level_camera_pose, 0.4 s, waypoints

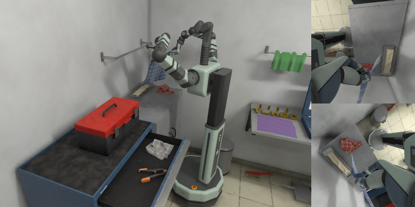R 139 417 1904, -89 42 20, 36 89 -27, 0, tips 13 32 106, 18 41 105, 3 39 106, -11 39 102. L -3 427 1710, -34 40 85, -37 -89 28, 0, tips 13 -32 105, 18 -42 106, 3 -40 106, -10 -38 103. Base. Camera 1734, 1 44 90, 100 -2 0
R535604726411542520536589473000t500500500i500500500m500500500r500500500 L499607678466540585463411528000t500500500i500500500m500500500r500500500 B500500500

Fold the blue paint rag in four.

R533616721411542519536589473000t501516494i499492497m501495497r500501500 L497617674466541585463411528000t501486495i499508497m500506498
